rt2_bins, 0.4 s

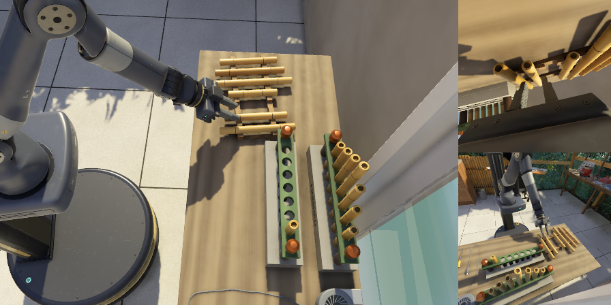R 626 110 54, 76 -5 -65, 6 100 0, 30. Base. Camera 508 -436 903, 9 44 -89, 99 -15 3

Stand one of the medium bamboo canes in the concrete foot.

0 145 127 114 128 128 128 184 128 128 128
